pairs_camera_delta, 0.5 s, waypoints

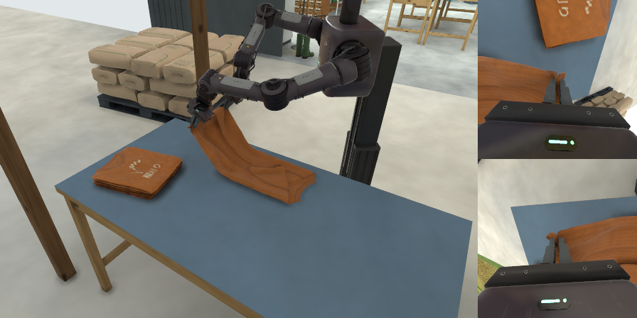R -65 -266 1684, -37 58 73, 73 66 -15, 6. L -206 -159 1528, -38 58 72, -73 -67 15, 7. Base. Camera 962, -1 -82 -57

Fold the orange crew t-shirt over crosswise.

R: position x=+0 y=-1 z=+1 rotation rx=+0.0 ry=+0.0 rz=+0.0 grip=-1 | L: position x=-1 y=-1 z=+1 rotation rx=+0.0 ry=-0.1 rz=+0.0 grip=-2 | base forward=-38 left=+26 turn_left=-0.1
